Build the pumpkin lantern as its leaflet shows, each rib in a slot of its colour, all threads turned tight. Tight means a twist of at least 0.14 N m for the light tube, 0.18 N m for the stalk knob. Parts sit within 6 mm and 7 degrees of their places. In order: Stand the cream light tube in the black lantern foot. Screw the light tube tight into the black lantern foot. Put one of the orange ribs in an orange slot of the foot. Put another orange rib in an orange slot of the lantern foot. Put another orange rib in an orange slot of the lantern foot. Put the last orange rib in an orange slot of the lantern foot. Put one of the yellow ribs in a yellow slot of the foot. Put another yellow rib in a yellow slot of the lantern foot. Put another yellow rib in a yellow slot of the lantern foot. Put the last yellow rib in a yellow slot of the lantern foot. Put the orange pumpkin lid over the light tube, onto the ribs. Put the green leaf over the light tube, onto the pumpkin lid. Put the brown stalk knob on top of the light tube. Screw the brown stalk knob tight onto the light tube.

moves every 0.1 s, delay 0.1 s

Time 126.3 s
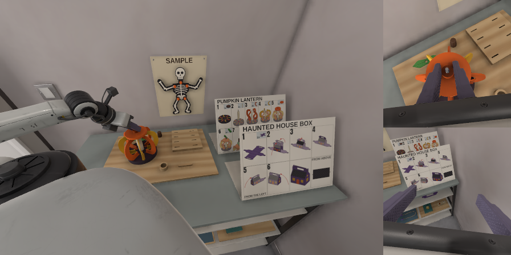C535 R604507205520557580594512468128e574531112 L434590373516577562597500476044e377538272 E547536

hold
L499494498500501501494
L498476493498505505500
L496464491495510510500
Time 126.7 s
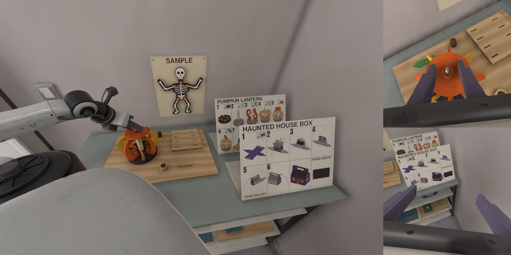C535 R604507205520557580594512468128e574531112 L433588373515577562597501474045e377536271 E547536

L495470499492518515500e503483522
L493485511489525519500e505487538
L489502523487528519500
L486514529487529518500
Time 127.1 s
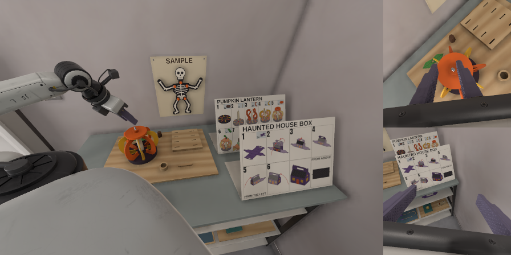C535 R604507205520557580594512468128e574531112 L431577373512586549586516451039e379531280 E547536

L484517532487530517500
L483517532487531515500
L483517532486532513500
L484520531486532511500
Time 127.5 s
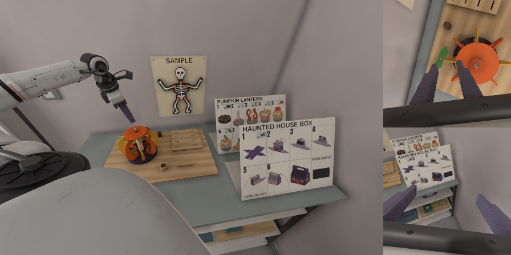C535 R604507205520557580594512468128e574531112 L424585388506597523545517412039e389530308 E547536

L484528530487530509500
L486537526489526507500
L490546516493517504500
L494550508497508503500
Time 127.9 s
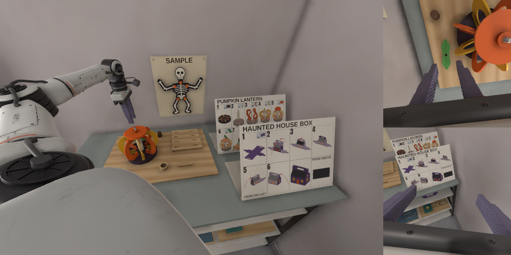C535 R604507205520557580594512468128e574531112 L418598399502600501504501400039e403537325 E547536

L496548503
L499539501
L499520501
L499505501
